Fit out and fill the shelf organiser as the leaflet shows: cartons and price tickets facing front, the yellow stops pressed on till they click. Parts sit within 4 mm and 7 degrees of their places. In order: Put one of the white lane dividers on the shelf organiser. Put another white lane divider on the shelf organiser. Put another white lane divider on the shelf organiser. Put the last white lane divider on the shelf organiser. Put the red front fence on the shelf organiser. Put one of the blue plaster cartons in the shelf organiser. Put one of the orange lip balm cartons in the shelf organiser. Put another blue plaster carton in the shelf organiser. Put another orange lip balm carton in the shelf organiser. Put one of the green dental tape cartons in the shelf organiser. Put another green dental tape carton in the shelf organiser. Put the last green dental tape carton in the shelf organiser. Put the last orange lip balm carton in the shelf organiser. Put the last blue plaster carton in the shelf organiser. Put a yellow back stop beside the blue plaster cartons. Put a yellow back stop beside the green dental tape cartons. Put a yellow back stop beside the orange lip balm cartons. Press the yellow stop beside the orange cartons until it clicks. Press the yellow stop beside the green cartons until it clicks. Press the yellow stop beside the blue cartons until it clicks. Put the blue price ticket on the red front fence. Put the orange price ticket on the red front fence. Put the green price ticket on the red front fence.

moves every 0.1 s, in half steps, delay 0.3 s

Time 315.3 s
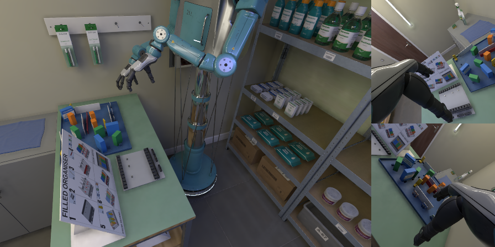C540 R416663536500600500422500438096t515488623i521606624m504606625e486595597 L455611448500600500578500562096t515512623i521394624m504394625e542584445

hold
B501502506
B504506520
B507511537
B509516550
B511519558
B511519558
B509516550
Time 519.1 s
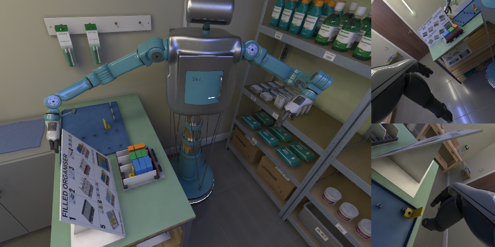C540 R354688418487599496523500403022t515521624i515572625m506544574e400624492 L621639426500600500584500554096t515512623i521394624m504394625e655618500

R512500497494466520500
R509510496495470518500
R505510498496482511500
R502504499497492503500
hold
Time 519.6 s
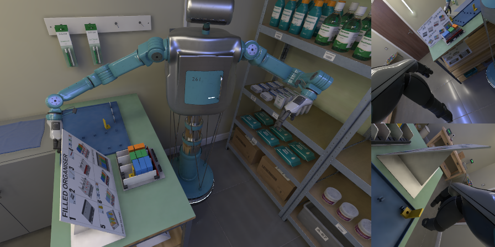C540 R355687417476596489542500409022t515521624i515572625m506544574e400625494 L621639426500600500584500554096t515512623i521394624m504394625e655618500

hold
R500518500502502499500
R499534498
R500540500
R500534500
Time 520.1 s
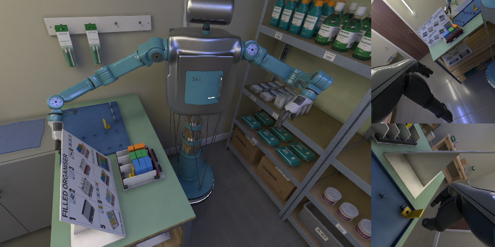C540 R355688417474596486547499412022t515521624i515572625m506544574e401626494 L621639426500600500584500554096t515512623i521394624m504394625e655618500

R500520500
R500506500
hold
hold
Rt500503500i500498500
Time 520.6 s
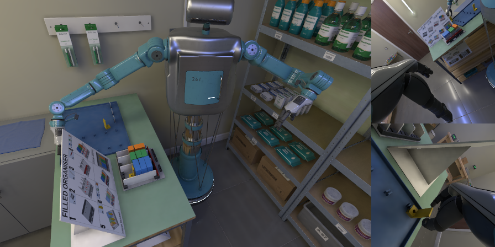C540 R355696417474596486546500411022t515521624i515572625m506544574e403629489 L621639426500600500584500554096t515512623i521394624m504394625e655618500

Rt500505500i500496500
Rt500505500i500496500
Rt500505500i500496500
Rt500504500i500496500
Rt500504500i500496500
Rt500504500i500496500
Rt500502500i500498500
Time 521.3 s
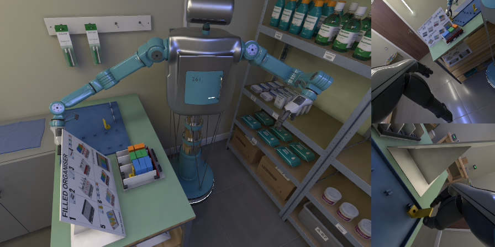C540 R355696417474596486546500411015t515526624i515569625m506544574e403629490 L621639426500600500584500554096t515512623i521394624m504394625e655618500

Rt501506498i501494498m500500499
Rt501511497i501489497m500500497
Rt501512496i501488496
Rt501513497i501488497m500500497
Ri502488497m500500497
Rm500500497
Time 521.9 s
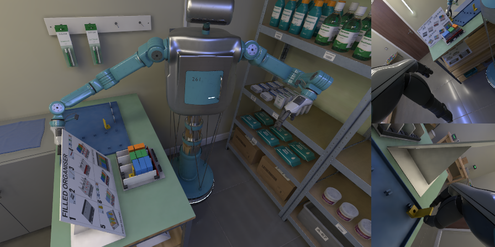C540 R355696417474596486546500411011t515529624i516566625m506544573e403629490 L621639426500600500584500554096t515512623i521394624m504394625e655618500

Rm500500497
R500496500
R501476502m500500497
R501452506500498500500
R510428526500486500500
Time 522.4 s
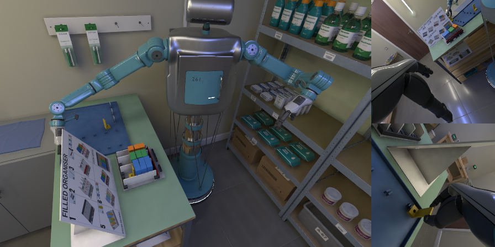C540 R355696417474596486546500411010t515530624i516565625m506544568e403629490 L621639426500600500584500554096t515512623i521394624m504394625e655618500

R525414550499470498500m500500497
R548426577497448499500
R570452591497430499500
R591480584499420498500e507494558
R607506566501416497500
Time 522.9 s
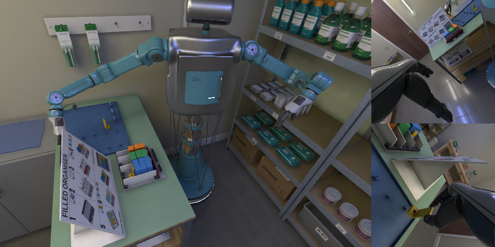C540 R358682422476596484556500417010t515530624i516566625m507544565e400624500 L621639426500600500584500554096t515512623i521394624m504394625e655618500

R605540543502424499500
R591566522500438500500
R559570509500462500500
R528560503502484499500
R509534500
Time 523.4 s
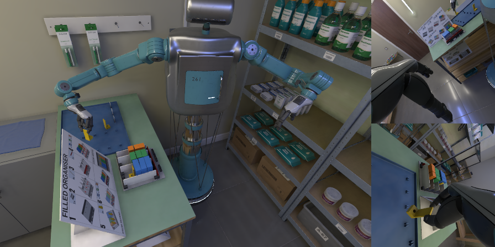C540 R383679441492595471596500471010t515530624i516565625m507544563e402624514 L621639426500600500584500554096t515512623i521394624m504394625e655618500

R502512499500498500500
hold
hold
R497510499505500496500
R497522497507500492500
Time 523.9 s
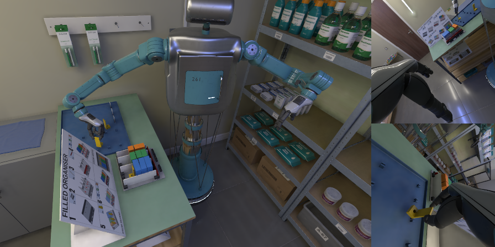C540 R391691442497596471599500489010t515530624i516566625m507544563e404628512 L621639426500600500584500554096t515512623i521394624m504394625e655618500

R499524498
R500516500
R501508502
hold
hold
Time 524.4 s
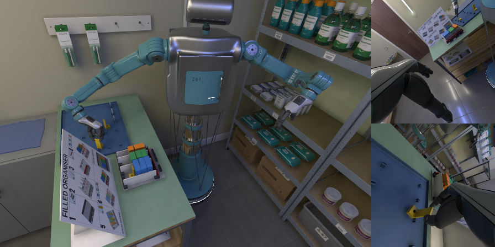C540 R391695441500596474599497489010t515530624i516566625m507544563e404629508 L621639426500600500584500554096t515512623i521394624m504394625e655618500

hold
Rt500506498i501494498
R500500500t501500500i500499500
Rt500499500i500501500
Rt500499500i500502500
Rt500498500i500502500
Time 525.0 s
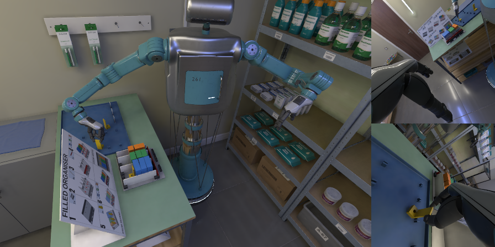C540 R391696441500596474599497489010t515530624i516566625m507544563e404629508 L621639426500600500584500554096t515512623i521394624m504394625e655618500

Rt500497500i500503500
Rt500494500i500505500m500499504
Ri500504500m500499507
Ri500502500m500500509
Rm500500506
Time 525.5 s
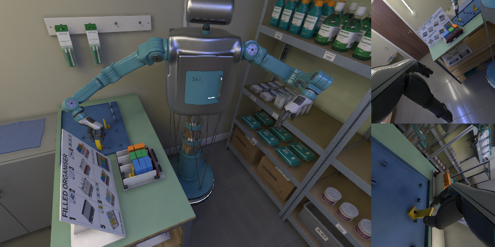C540 R391696441500596474599497489015t515527624i515569625m507544563e404629508 L621639426500600500584500554096t515512623i521394624m504394625e655618500

R500494500m500500505
R500480500
R500470500e491482509
R500464500m500501501
R500470500
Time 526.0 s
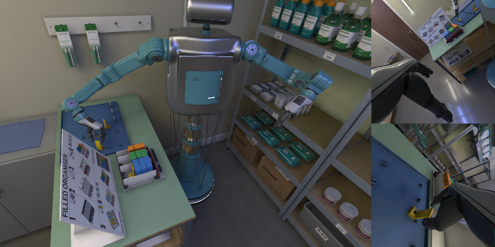C540 R391695441500596474599497489021t515522624i515572625m507543572e404629508 L621639426500600500584500554096t515512623i521394624m504394625e655618500

L500500500
hold
hold
B501501497
B504506489
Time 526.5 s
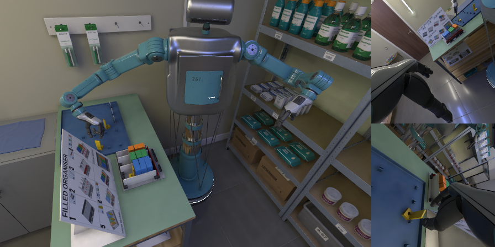C540 R391688441500596474599497489021t515522624i515572625m507544574e402626510 L621639426500600500584500554096t515512623i521394624m504394625e655618500

B508512478
B512517467
B516522456
B520527447
B523531440
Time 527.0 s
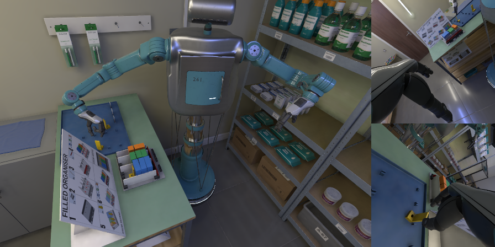C540 R391688446499596474599497484021t515522624i515572625m507544574e405626513 L620639420500600500586500550096t515512623i521394624m504394625e658618494

B525534434
B527536429
B528537425
R499500498502500499500 B529537424
B529536426
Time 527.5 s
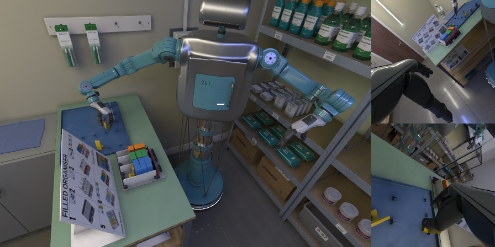C540 R397688467493596475593497462021t515522624i515572625m507544574e424626529 L614639390500600500596500529096t515512623i521394624m504394625e667618457

B527535429
B525534433
B523531439
B520527446
R498502501 B516522455
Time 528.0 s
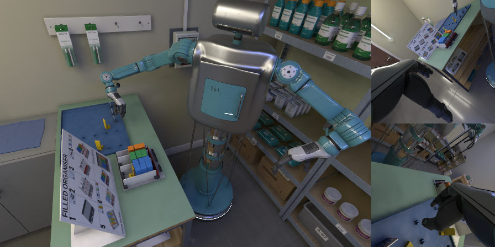C540 R411688491486597478578497437021t515522624i515572625m507544574e454626542 L597639355500600500600500501096t515512623i521394624m504394625e666618404

B513517465
B509512476
B504507488
hold
hold
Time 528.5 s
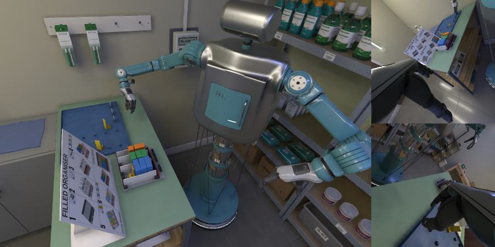C540 R422688504483597481566497425021t515522624i515572625m507544574e476626547 L581639336500600500599500483096t515512623i521394624m504394625e657618369

hold
hold
hold
hold
hold
